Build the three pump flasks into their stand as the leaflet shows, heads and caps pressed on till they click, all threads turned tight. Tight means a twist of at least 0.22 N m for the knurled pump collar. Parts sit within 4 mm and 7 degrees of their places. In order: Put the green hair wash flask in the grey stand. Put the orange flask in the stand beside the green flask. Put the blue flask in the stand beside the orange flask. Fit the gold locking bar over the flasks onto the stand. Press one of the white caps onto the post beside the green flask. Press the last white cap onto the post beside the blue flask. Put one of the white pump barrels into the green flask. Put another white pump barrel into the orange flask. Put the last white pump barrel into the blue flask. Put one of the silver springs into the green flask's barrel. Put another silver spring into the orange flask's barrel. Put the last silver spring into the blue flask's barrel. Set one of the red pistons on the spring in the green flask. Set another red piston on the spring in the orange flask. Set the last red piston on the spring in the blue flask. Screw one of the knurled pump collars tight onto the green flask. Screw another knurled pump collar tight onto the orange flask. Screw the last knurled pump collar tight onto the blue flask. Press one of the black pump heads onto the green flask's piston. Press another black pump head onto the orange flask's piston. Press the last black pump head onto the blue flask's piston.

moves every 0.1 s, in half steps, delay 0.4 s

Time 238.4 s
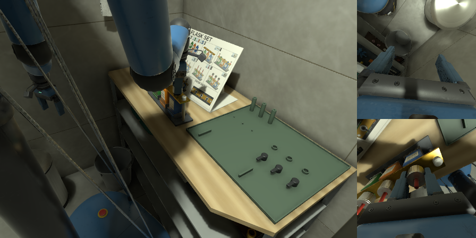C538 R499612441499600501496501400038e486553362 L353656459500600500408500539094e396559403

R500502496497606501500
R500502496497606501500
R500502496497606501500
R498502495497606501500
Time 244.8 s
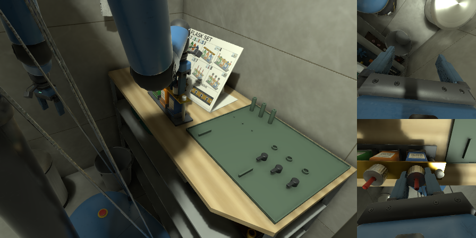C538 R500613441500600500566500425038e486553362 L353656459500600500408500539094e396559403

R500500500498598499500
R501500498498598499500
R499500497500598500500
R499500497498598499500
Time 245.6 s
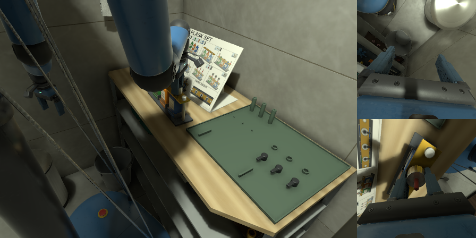C538 R499613441500600501448501414038e486553361 L353656459500600500408500539094e396559403

R499502497497598501500
R499502497497598501500
R498502496497598501500
R498502496499598502500
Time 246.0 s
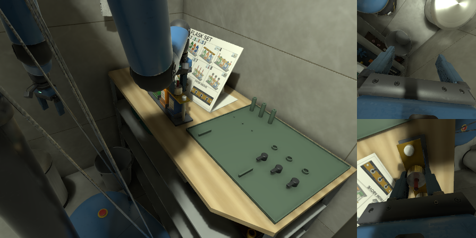C538 R500613441500600501404500473038e486553361 L353656459500600500408500539094e396559403

R498502496499598502500
R498502496499598502500
R498502496499598502500
R498502496499598502500
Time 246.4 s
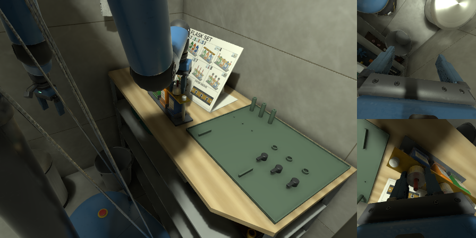C538 R500613441501600501411500546038e486553362 L353656459500600500408500539094e396559403

R498502496499598502500
R497502498499598502500
R497502498499592502500
R497502498501568503500
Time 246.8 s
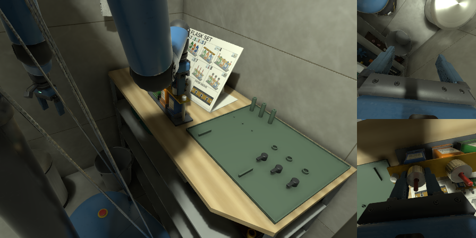C538 R500613441501600501467500594038e486553362 L353656459500600500408500539094e396559403

R498502499501544503500
R498502499499532502500
R498502499499530502500
R498502499499528502500
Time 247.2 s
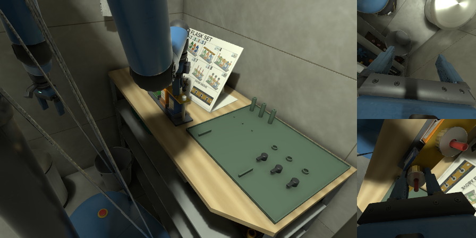C538 R500613441501600500532499595038e486553361 L353656459500600500408500539094e396559403

R498502499499528502500
R498502499501530503500
R497502498501530503500
R497502498499522502500
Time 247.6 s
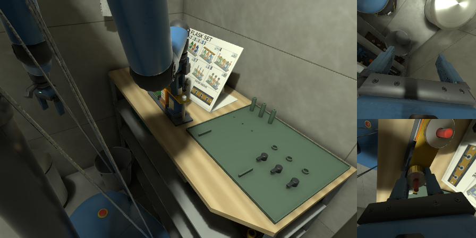C538 R500613441501600500553500585038e486553362 L353656459500600500408500539094e396559403

R497502498499514502500
R497502498499512502500
R498502496499514502500
R499502497497514501500
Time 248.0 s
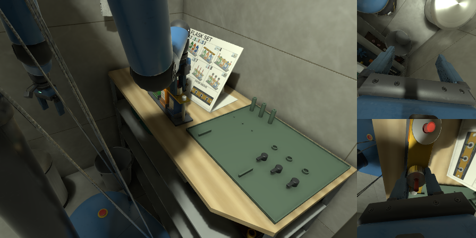C538 R500613441500600500568499573038e486553362 L353656459500600500408500539094e396559403

R499502497497512501500
R500500500500498500500
hold
hold
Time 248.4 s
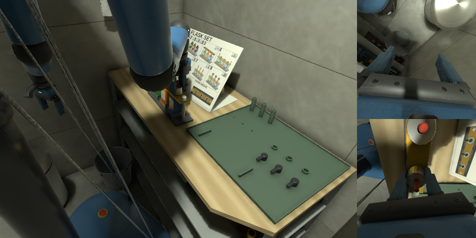C538 R500613441500600500574500567038e486553362 L353656459500600500408500539094e396559403

hold
hold
R500500500500500500512
hold
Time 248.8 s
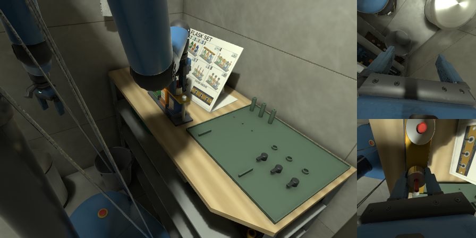C538 R500613441500600500573500568037e486553362 L353656459500600500408500539094e396559403

hold
hold
hold
hold
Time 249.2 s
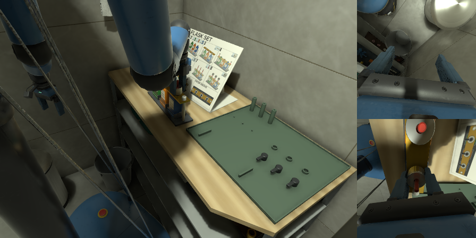C538 R500613441500600500574500568037e486553362 L353656459500600500408500539094e396559403

hold
hold
R501494498
R501474498
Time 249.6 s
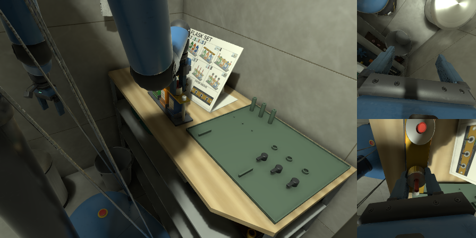C538 R500613441500600500573500568043e486553362 L353656459500600500408500539094e396559403

R500452500
R500430500
R505422496500498500487
R522440482500490500500
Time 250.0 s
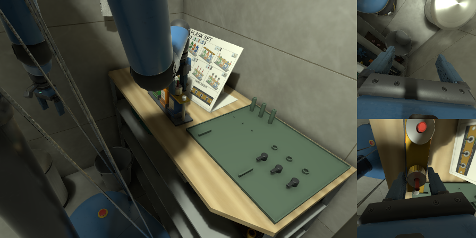C538 R500611441500600500573500568049e486553362 L353656459500600500408500539094e396559403

R541468464500482500500
R566500445498474499500
R581522434498468499500
R586536429500464500500
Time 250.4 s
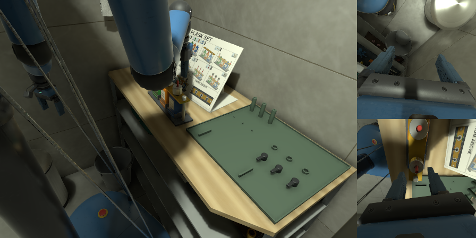C538 R502596439500600501571499570049e487553362 L353656459500600500408500539094e396559403

R586544429500464500500
R583546430498466499500
R583548430498466499500
R585548431499466497500
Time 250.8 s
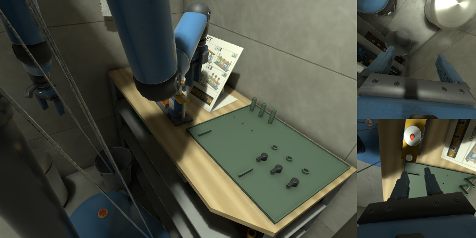C538 R518599426500600501553499585036e490556352 L353656459500600500408500539094e396559403

R586548429499464497500
R586548429500464500500
R586548429500466500500
R585546431499466497500
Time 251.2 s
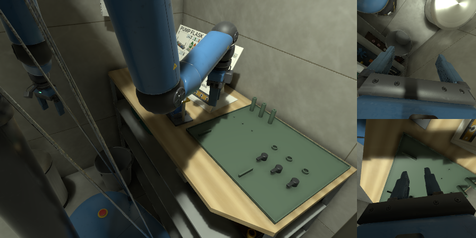C538 R537610410499600500529500596036e492557345 L353656459500600500408500539094e396559403

R585546431499466497500
R584546433499466497500
R579544437499468497500
R564536449499474497500
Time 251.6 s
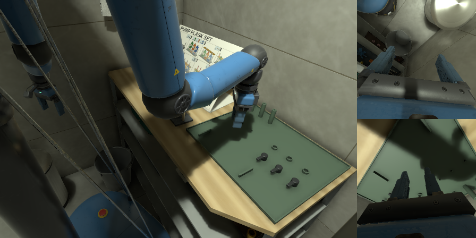C538 R556621395499600501502499600036e496557342 L353656459500600500408500539094e396559403

R545524466500482500500
R522512482
R507502495499498497500
hold
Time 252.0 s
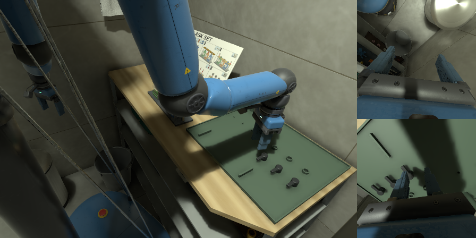C538 R573630381499600501478499598036e505555343 L353656459500600500408500539094e396559403

hold
hold
hold
hold
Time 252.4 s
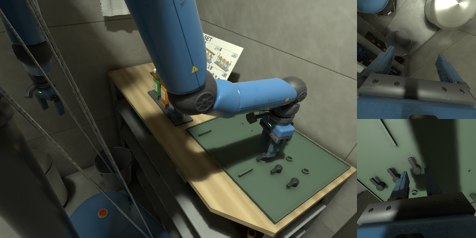C538 R576632379500600500474500597036e507554343 L353656459500600500408500539094e396559403

R499500502
R499500502
hold
hold
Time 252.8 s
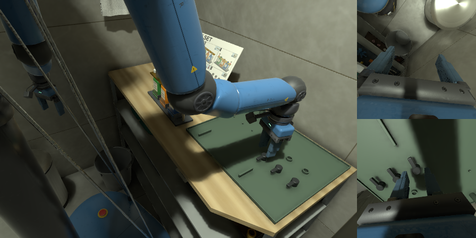C538 R576632379500600500474500597036e507554343 L353656459500600500408500539094e396559403

R503516499500496500500
R503532499500492500500
R501536498499494502500
R500532500
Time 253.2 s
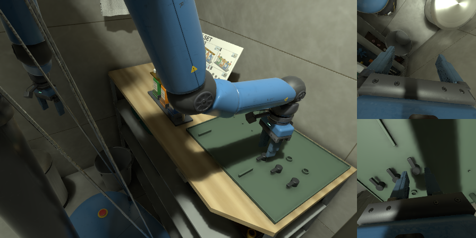C538 R575632379500600500474500597036e507554343 L353656459500600500408500539094e396559403

R500520500
R500508500501500498500
R500502500
hold
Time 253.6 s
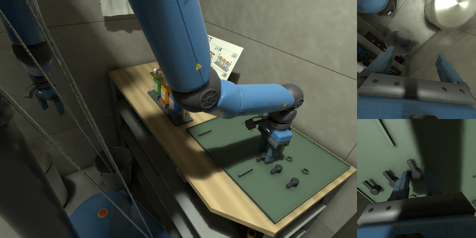C538 R576639379499600500471500596036e510553344 L353656459500600500408500539094e396559403

hold
R500500500500500500474
hold
hold
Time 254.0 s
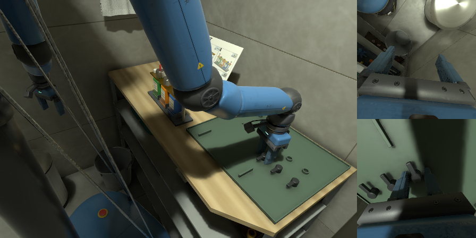C538 R576640379500600500471500596036e510553344 L353656459500600500408500539094e396559403

R500500500
hold
hold
hold
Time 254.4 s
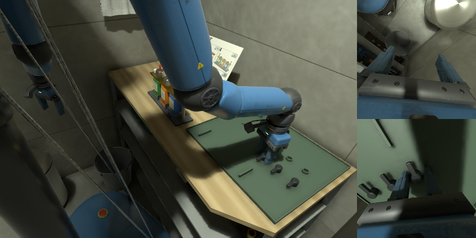C538 R576641379500600500471500596024e510553344 L353656459500600500408500539094e396559403

hold
R499474502
R492448509
R472434530
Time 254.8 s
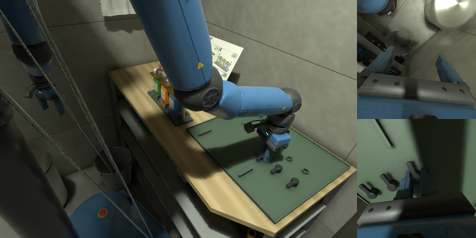C538 R576641379500600500471500596021e510553344 L353656459500600500408500539094e396559403

R450428552
R433434570
R425446579499502502500
R422456585
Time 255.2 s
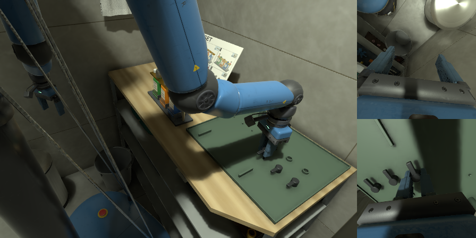C538 R573631382500600500471500596021e505555343 L353656459500600500408500539094e396559403

R420460588
R420460588501500503500
R420460588
R420460588
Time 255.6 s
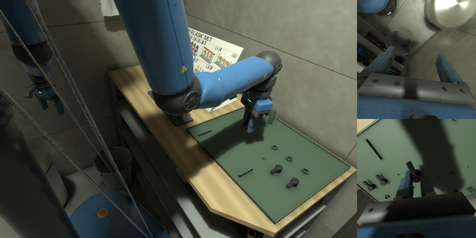C538 R558618399500600500472501596021e499556345 L353656459500600500408500539094e396559403

R418462587501502503500
R418462587
R421462586
R421464586
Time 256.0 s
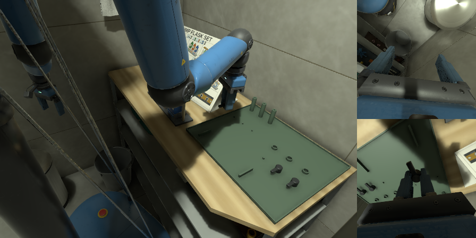C538 R540610418500600500472500596021e496555352 L353656459500600500408500539094e396559403

R420466588
R419472590
R417478589499502502500
R417484589
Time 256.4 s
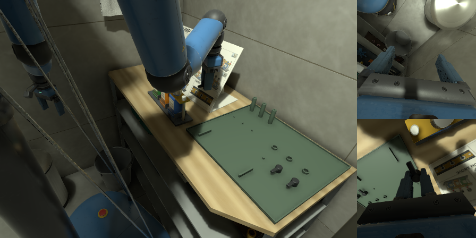C538 R522601437499600500472500596021e494551363 L353656459500600500408500539094e396559403

R418486592
R419490590502500501500
R425492584
R440494565502502501500
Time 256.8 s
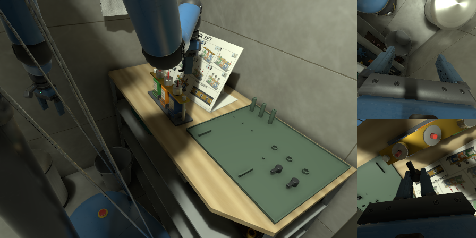C538 R504597457499600499473501596021e490543380 L353656459500600500408500539094e396559403

R457496547
R480498523
R496498507
hold
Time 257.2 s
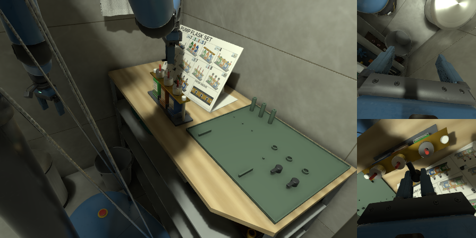C538 R488595475499600499474501597021e484530396 L353656459500600500408500539094e396559403

hold
hold
hold
R490504497
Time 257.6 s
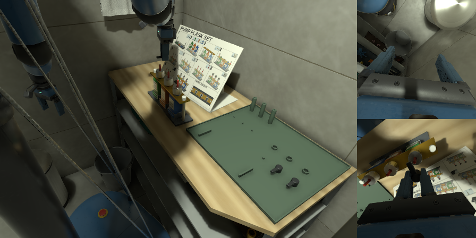C538 R485595478498600499474500597021e483526399 L353656459500600500408500539094e396559403

R482506495
R481508494
R482510495
R487514495500498500500
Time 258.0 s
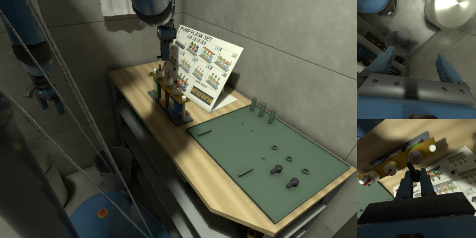C538 R484595478498600499474500597021e483527399 L353656459500600500408500539094e396559403

R493514496
R497514498
R500514500
R500516500
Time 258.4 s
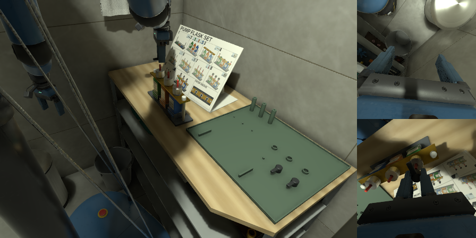C538 R481597477498600499474500596021e481528398 L353656459500600500408500539094e396559403

R500518500
R501524498
R502526497
R500526496
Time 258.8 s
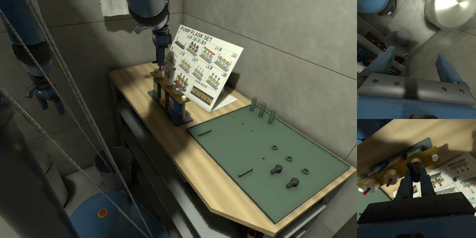C538 R480601477498600499473500596021e481527399 L353656459500600500408500539094e396559403

R501516498
R500508496
R501500494
R502494497
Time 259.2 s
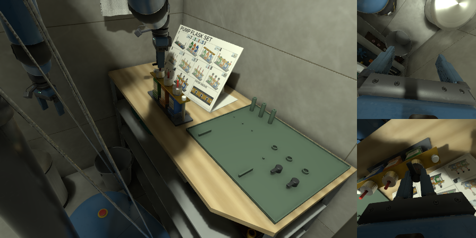C538 R480603477498600500474499596021e481526400 L353656459500600500408500539094e396559403

R501490498
R500490500
hold
hold
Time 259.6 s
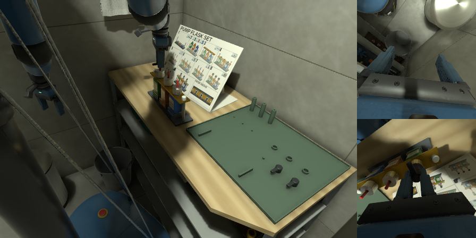C538 R480602477498600499473500596021e481527399 L353656459500600500408500539094e396559403

R500500500
R500506500502500501511
hold
hold
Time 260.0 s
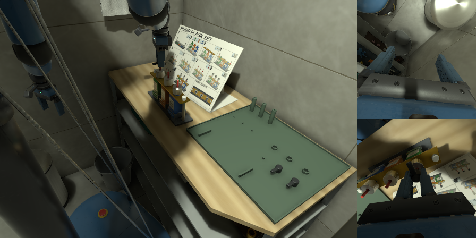C538 R480602477498600499473500596021e481527398 L353656459500600500408500539094e396559403

hold
hold
hold
R500496500
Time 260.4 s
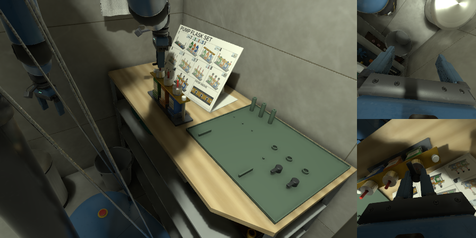C538 R480602477498600500474499596021e481527398 L353656459500600500408500539094e396559403

R500470500
R502444497500500500504
R515440481
R531450465
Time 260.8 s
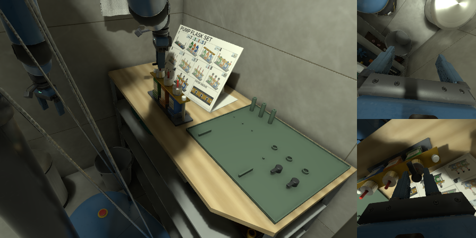C538 R480602477498600500473499596032e481527398 L353656459500600500408500539094e396559403

R553476443
R571500423498498499500
R580518412
R580526412
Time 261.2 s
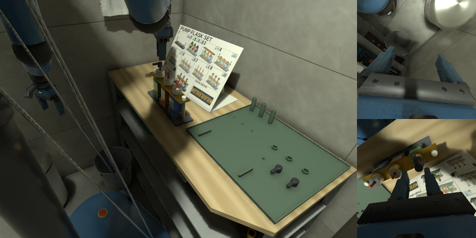C538 R484590473498600501473499596036e483533393 L353656459500600500408500539094e396559403

R580532412
R579534414498498499500
R579534414
R579534414
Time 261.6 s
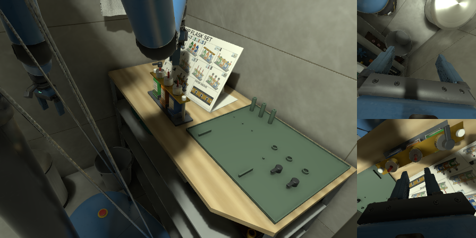C538 R500592455498600500473499596036e489545377 L353656459500600500408500539094e396559403

R578536415
R578536415499498497500
R580536416
R577536417500498500500
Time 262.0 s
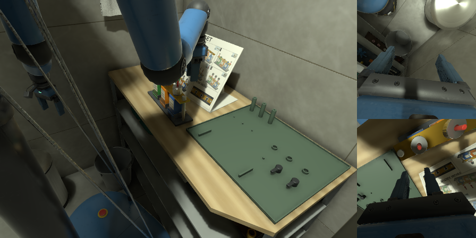C538 R518600436498600500472500596036e492552362 L353656459500600500408500539094e396559403

R577536417500498500500
R578536415
R578536415
R580536416499498497500
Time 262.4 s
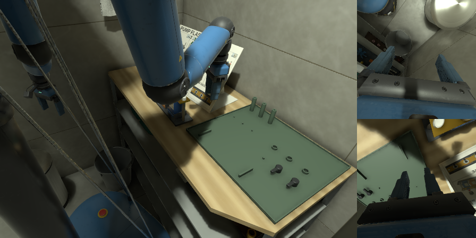C538 R535608418498600500470499596036e494556350 L353656459500600500408500539094e396559403

R579536418
R577538417
R580536416
R580536416499498497500
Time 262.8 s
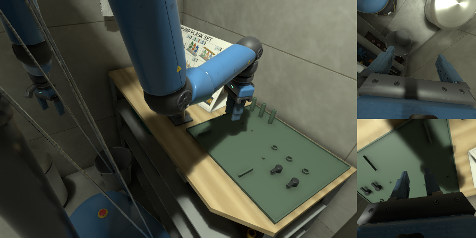C538 R553616399499600500469499595036e496557344 L353656459500600500408500539094e396559403

R578536420
R570536425
R557530440
R542522459
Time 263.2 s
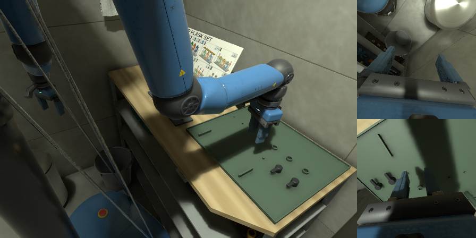C538 R570625380499600500468499595036e502556341 L353656459500600500408500539094e396559403

R523510481
hold
hold
hold
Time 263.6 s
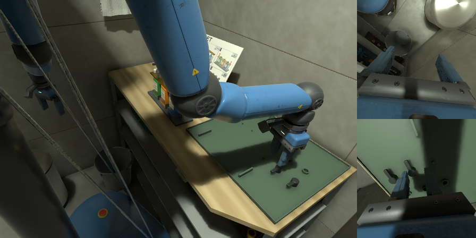C538 R583632367499600500468499595036e510554340 L353656459500600500408500539094e396559403

R500516500500502500500
R500532500500504500500
R502536501500504500500
R502532501
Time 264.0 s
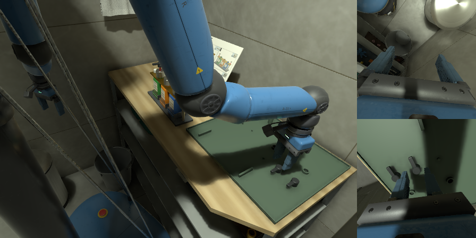C538 R583632366500600500468500595036e511553340 L353656459500600500408500539094e396559403

R500520500
R498508499
R500502500
hold
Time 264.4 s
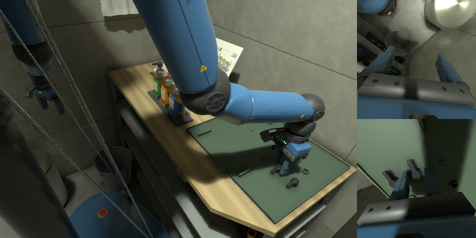C538 R584639366500600500470500595036e514552341 L353656459500600500408500539094e396559403

hold
R500500500500500500474
hold
hold
